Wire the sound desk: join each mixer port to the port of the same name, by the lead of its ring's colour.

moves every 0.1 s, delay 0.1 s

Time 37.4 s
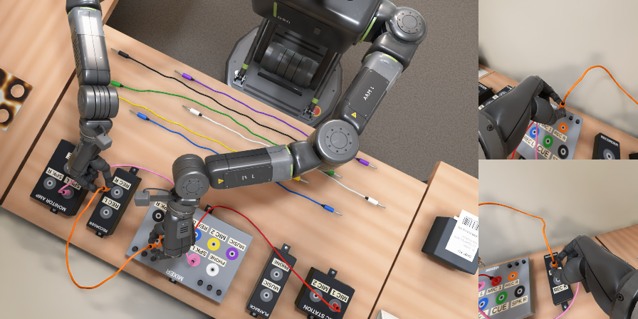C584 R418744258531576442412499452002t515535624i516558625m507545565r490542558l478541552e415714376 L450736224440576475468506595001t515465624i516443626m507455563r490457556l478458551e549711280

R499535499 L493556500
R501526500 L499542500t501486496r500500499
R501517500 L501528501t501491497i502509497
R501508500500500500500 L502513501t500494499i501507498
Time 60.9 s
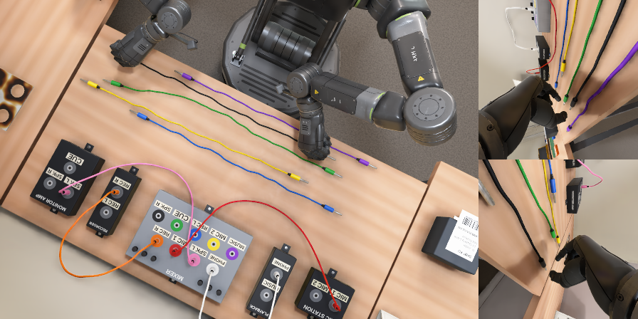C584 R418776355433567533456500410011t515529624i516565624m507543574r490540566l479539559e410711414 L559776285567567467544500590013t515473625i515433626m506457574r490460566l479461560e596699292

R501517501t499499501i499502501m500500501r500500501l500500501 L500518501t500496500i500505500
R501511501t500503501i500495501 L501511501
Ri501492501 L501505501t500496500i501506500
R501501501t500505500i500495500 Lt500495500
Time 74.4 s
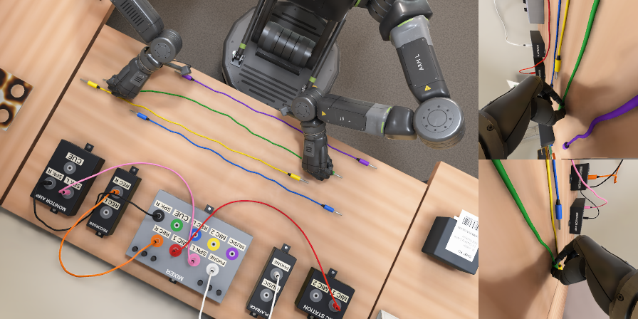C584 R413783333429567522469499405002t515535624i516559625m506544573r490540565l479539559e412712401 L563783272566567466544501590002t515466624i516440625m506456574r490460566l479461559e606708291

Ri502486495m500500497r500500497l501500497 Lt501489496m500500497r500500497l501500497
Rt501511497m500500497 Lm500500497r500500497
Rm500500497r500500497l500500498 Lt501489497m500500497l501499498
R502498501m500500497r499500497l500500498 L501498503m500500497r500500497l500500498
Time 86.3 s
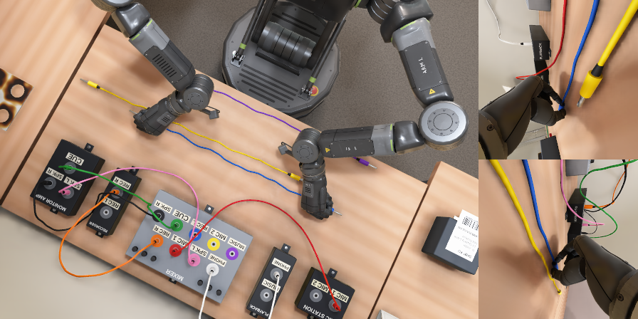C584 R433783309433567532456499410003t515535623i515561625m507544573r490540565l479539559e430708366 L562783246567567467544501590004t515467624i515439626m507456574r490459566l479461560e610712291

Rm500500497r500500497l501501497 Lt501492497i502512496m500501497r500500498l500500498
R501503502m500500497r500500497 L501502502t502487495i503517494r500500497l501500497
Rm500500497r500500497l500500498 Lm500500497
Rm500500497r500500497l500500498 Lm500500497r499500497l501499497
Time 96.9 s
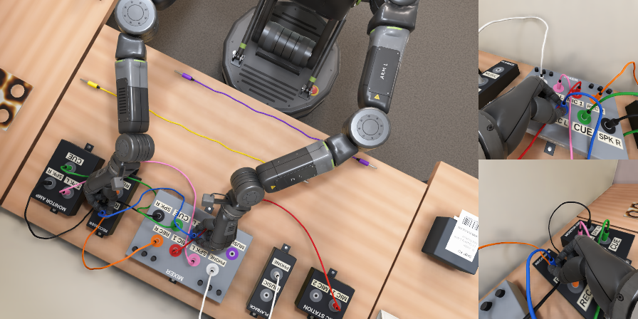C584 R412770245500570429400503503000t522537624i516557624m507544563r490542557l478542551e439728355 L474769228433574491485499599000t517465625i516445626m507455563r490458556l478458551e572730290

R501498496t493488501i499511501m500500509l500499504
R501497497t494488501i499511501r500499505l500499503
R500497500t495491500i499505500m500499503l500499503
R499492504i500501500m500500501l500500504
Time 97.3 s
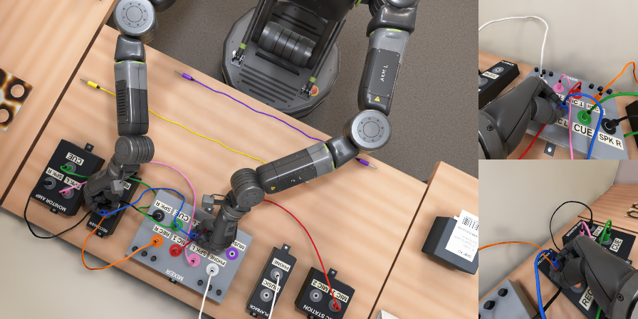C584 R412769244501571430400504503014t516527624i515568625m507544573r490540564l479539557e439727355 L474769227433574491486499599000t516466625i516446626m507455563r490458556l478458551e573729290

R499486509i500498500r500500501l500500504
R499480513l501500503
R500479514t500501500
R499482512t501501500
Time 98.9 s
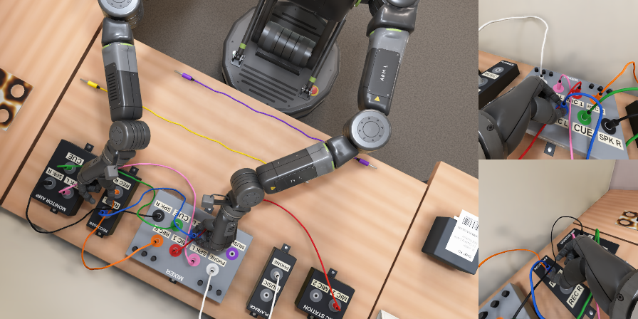C584 R412759250500571429400503503016t515525624i515568625m507543574r490540566l479539559e432721362 L474769227434574491486499599000t516466625i516446626m507455563r490458556l478458551e573729290

hold
hold
R497500498501496500500t500495500i500506500
R495500496501491501500t500494500
R491504494501484501500
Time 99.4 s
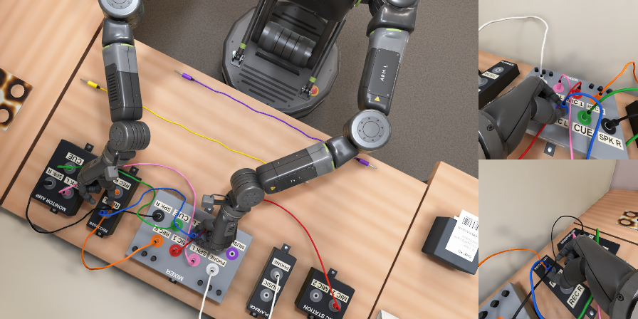C584 R412759250502571430400503501017t515524624i515569625m507544574r490540566l479539559e432721362 L474769227434574491486499599000t516466625i516446626m507455563r490458556l478458551e573729290

R490510493502479501500i500502500
R488514492502475502500l500500501
R488516491502475502500
R488519491501478502500
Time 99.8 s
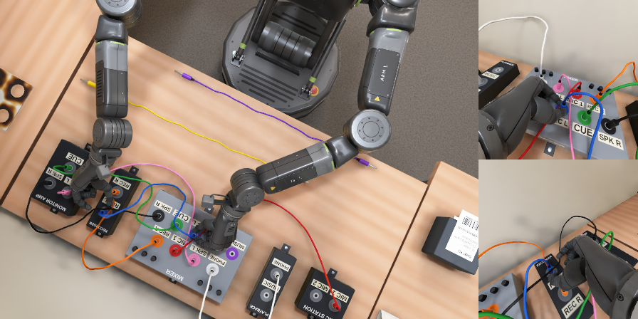C584 R409762247518573434403502476025t515519624i515574625m507544574r490540566l479539559e430723364 L474769227434574491486499599000t516466625i516446626m507455563r490458556l478458551e573729290

R490521492501482502500
R492519494501489502500t498502500m499500500
R495514497
R498507498
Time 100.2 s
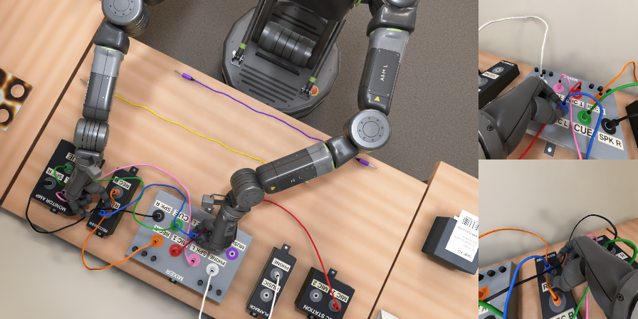C584 R407769245531575441412500453025t515519624i515574625m506544574r490540566l479539560e433730361 L474769227434574491486499599000t516466625i516446626m507455563r490458556l478458551e573729290

R500504499l500500499
R503504497m500500501
R506504494
R508504492
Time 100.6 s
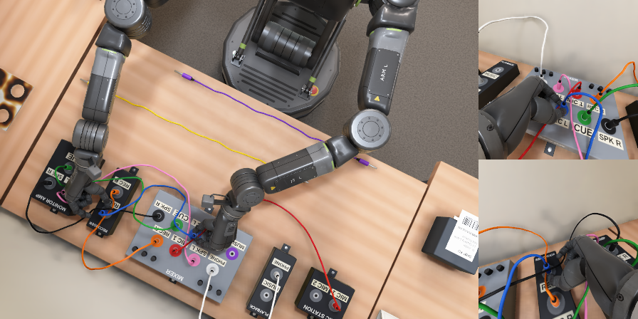C584 R406770245532575441412499452025t516519624i515574625m506543574r490540566l479539559e434730360 L474769227434574491485499599000t516466625i516446626m507455563r490458556l478458551e573729290

R510504491
R510504491t499499500
R511504490t500498501
R511505490t502496501
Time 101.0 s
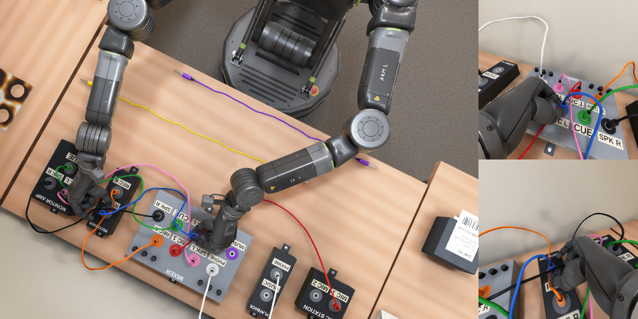C584 R408769243531575441412499452022t512522624i515574625m506543575r490540566l479539559e436730358 L474769228434574491485499599000t516465625i516446626m507455563r490458556l478458551e573729290

R508503493t501498501i500498500
R504501497500502500500t500502500i500497500m500500499
R502499501500503500500t501511498i501490498m500500497r500500498l500501498
R501497503500505500500t502520495i502481495r500500497l501500497
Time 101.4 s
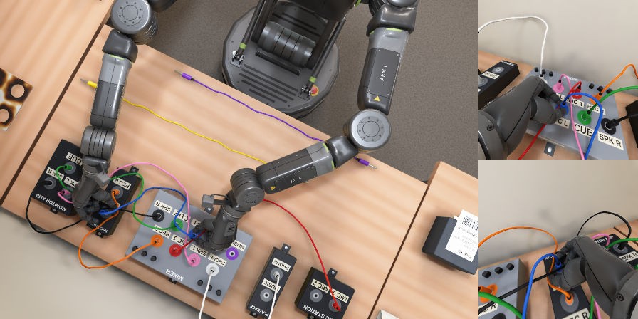C584 R411770241531575441412500453022t515521624i515573625m506543575r490540566l479539559e437730357 L474769227434574491485499599000t516465625i516446626m507455563r490458556l478458551e573729290

R500495505500506500500t502521495i502481495m500500497r500500497l501501497
R499496505500505500500t500495502i499506502m500500502r500500502l500500502
R498496505500504500500t499493502i498509503
Rt500502500i500498501m500500501r500501500l500500501
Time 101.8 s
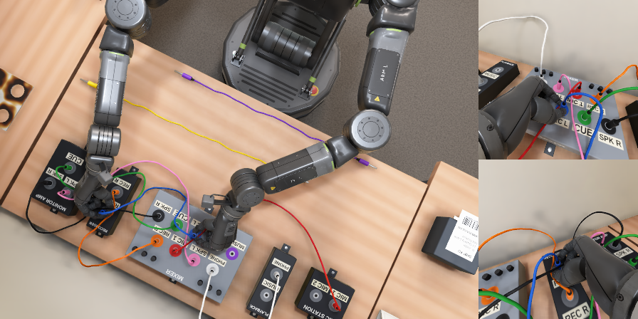C584 R412768242528574439409500458001t516535622i517559623m506543572r490540564l479540557e434728359 L474769227434574491486499599000t516466625i516446626m507455563r490458556l478458551e573729290

R500499501t500495501i499501501m500500501r500500501l500500501
Rt500494502i499502501
Rt500491502
Rt500494501
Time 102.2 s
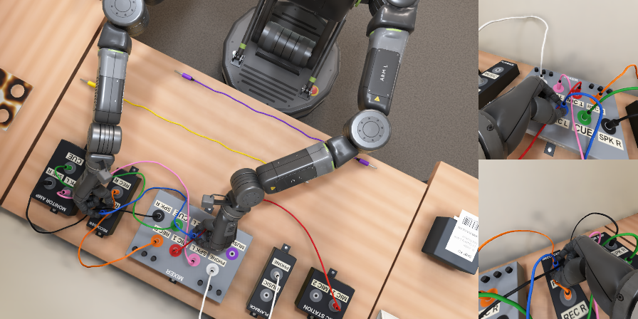C584 R411767243527574439408500460010t515529624i515565625m506543574r490540566l479539559e433727360 L474769227434574491486499599000t516466625i516446626m507455563r490458556l478458551e573729290

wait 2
R500500500
Rt500499500
Rt499500500
R499500500
Rt499501499
hold
Rt500502500i500499500
Rt500504500i500495500
Rt500504500
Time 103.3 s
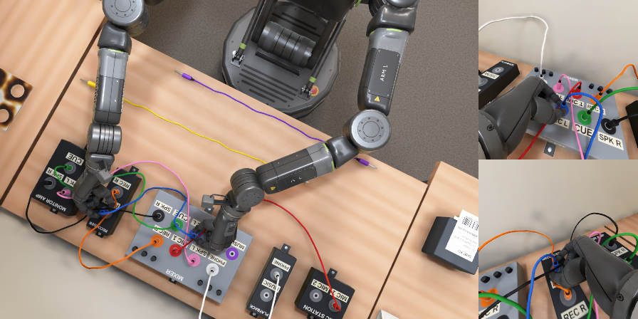C584 R411767243526574439408500460013t515527624i515566625m506543574r490540566l479539560e433727361 L474769227434574491486499599000t516466625i516446626m507455563r490458556l478458551e573729290

Rt500505500i500494500
Rt500504500i501494500
Rt500504500i501494500
Rt500504500i500499500
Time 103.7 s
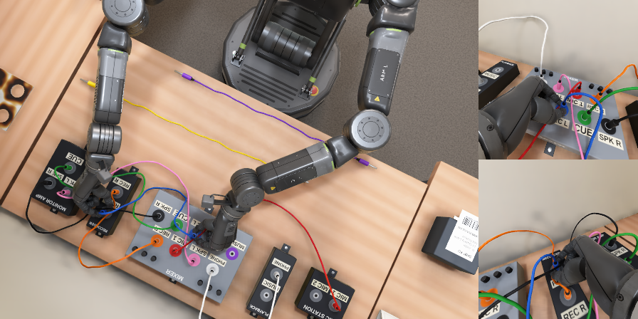C584 R411767243526574439408500460005t515532624i516560626m506543574r490540566l479539560e433727361 L474769227434574491486499599000t516466625i516446626m507455563r490458556l478458551e573729290

Rt500504500
Rt501507498i502489497m500500499r500500499
Rt502518493i504478492m500500497r500500497l500500498
Rt503528488i506468485l501500497
Rt503529487i505468484m500500497r500500497
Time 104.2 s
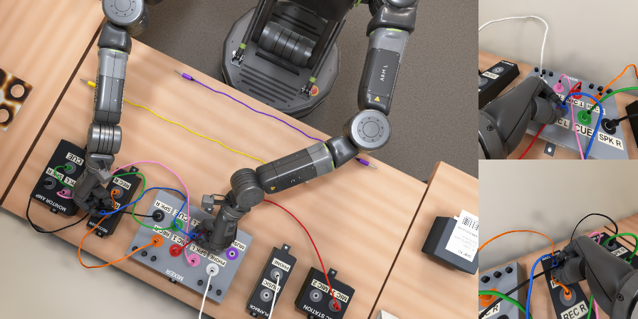C584 R411767243526574439408500460000t515535624i517557626m506543573r490540565l478539559e433727361 L474769227434574491485499599000t516466625i516446626m507455563r490458556l478458551e573729290

Ri504469484m500500497r500500497l501501497
Rm500500497r500500497
Rm500500497r500500497l500500498
R499503500m500500497r500500497l500500498
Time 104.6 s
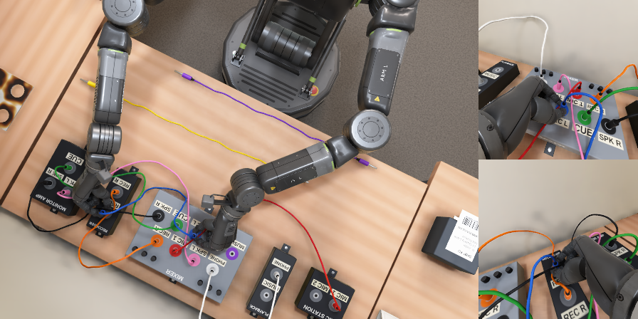C584 R411767243527574439408500460000t514536624i516557626m506543569r491540561l479540555e433727360 L474769227434574491486499599000t516466625i516446626m507455563r490458556l478458551e573729290

R499507500
R499513500i506468484m500500497r499501497l500501498
R499518500
R499520500
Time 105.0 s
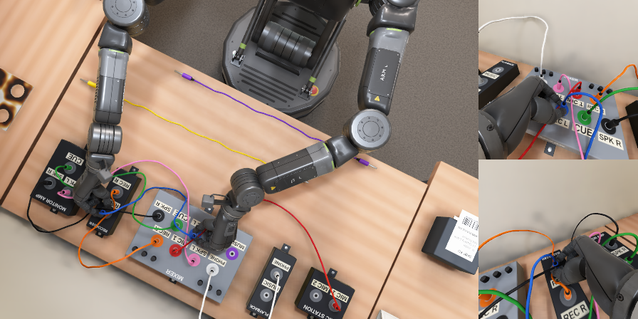C584 R411768243527574438408499460000t515536624i516556626m506544566r490540558l479541553e433727360 L474769227434574491485499599000t516465625i516446626m507455563r490458556l478458551e573729290

R500520500t504529487m500501498r500501499l500501498
R500521500
hold
Rr500502499
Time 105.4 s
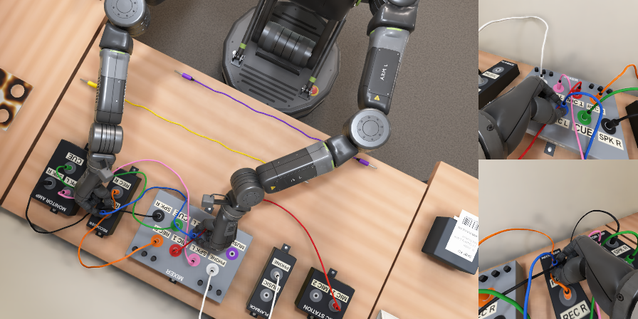C584 R411769243526573437408499460000t518536624i517556626m506545563r490541557l478542551e433729360 L474769228434574491485499599000t516465625i516446626m507455563r490458556l478458551e572729290

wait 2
R500512500t500527489i505470485l500500501 L496509501t502468486i506529485r500499500
R500507500t499517494i503481492m500500502r500499502l500500502 L496504501t501480492i503517492m500500502r500500502l500500501
R500503500t498500499i500500498m500499507r500498506l501497504 L496501501t499498498i500498498m500501504r500501504l501502505
R500500500t497491500i498512499m500499509l501498505 L496498501t499509500i499488500m500500507r500501505l501502507
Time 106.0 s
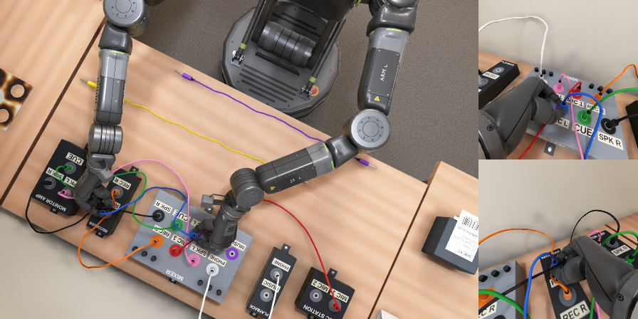C584 R411769243527574438408499460000t518535624i518557626m506545564r490542557l478542552e433728361 L473768228434575492485498599000t516466625i516445626m507455564r490458557l478459552e573729290

R500499500t497490500i498512499m500499508r500499507 Lt499509500i499486500m500501505r500501504
R500496502t497490501i498511500m500500505r500499505l500500502 L499495502t500509500i499486500l500501504
R501490506t497492500i499503500r500499503l500500502 L504489503t500504500i499491500m500500502r500500502l500500502
R501481511t497493500r500500502 L510480504t500501500i499494500m500500502r500500502l500500501e509488498
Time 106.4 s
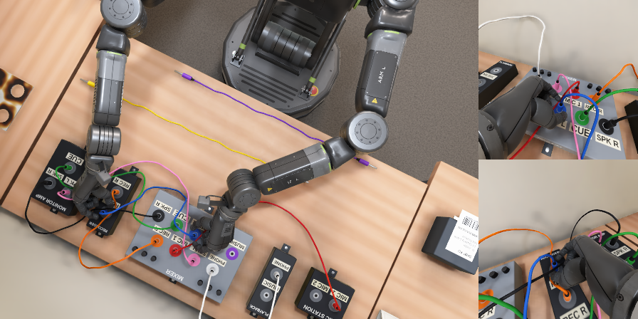C584 R410769243527575439408500460015t516526624i515569625m506543574r490540565l479540556e433728361 L472768227435575492486498599016t515475624i515431625m507456570r490459562l478461559e572728290

R500467520t498496500l500500502 L520467507t500499500i500501500r500500502e521481496
R501455531501500501500l500500502 L531455512500500498500i500504500m499500502r500500502e532475495
R505448542506497506500e477465535 L540449519499502492500m499500502e536469497
R511449550512494511500t501502500 L546449525497505484500m500500502r500501501e534464500
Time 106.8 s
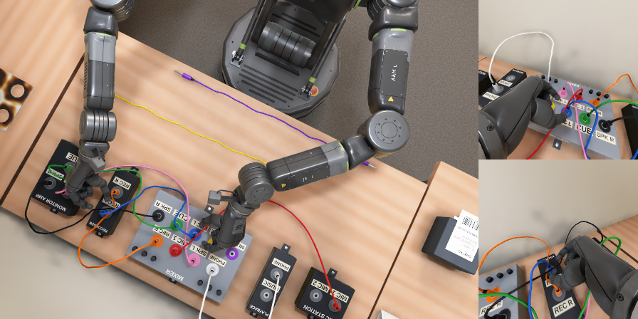C584 R410756251526575439408499460020t513521624i515568625m506543574r490540566l478540559e426721369 L481754231436576492485499599016t515475624i515430625m506456572r490459565l478461559e581721289

R516454555518491516500t502504500l501499501 L551456530496508476500m500500502r500501501e532462504
R521462559522489519500 L555462535496509471500e529462507
R524470562525488521500 L556471538496510468500e528466509
R527476563525488522500 L557477540495510467500
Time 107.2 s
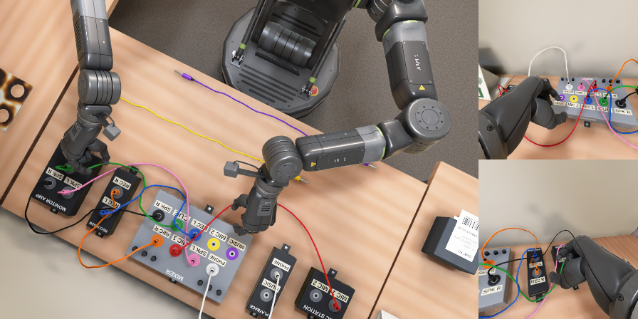C584 R415739274512591461415489448016t515525624i515568625m506543574r490540566l479539560e420706383 L501738243462592492496507600016t515475624i515431625m506457574r490460566l478461559e595707290

R528483565526488523500t500501500 L558485541495510467500e526472512
R530489566526488523500 L559490543495510466500
R531497567526488523500 L560497544495510466500
R531504566526488523500e504481516 L559504544495510466500
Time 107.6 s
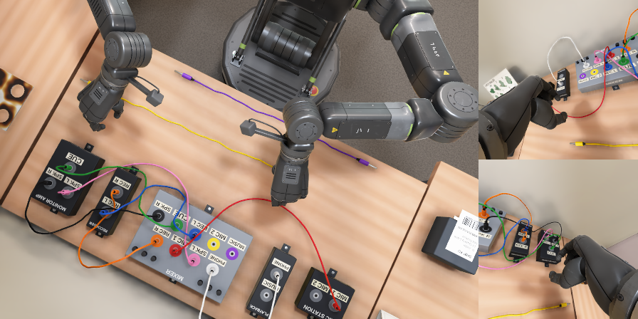C584 R425734300486599492429484432015t515526624i515568625m506543574r490540566l479539560e419695394 L525733259503599488513512598016t515475624i515431625m506457574r490460566l478461559e605696295

R531512566526488523500e505483511 L558513544495510467500e520489510
R530520564526489522500e505486505 L556521543495510468500e516486511
R529530561524490520500e505492496 L553531541496509469500e510478514
R527540556523490519500e506496486 L550541538496508471500e501482510
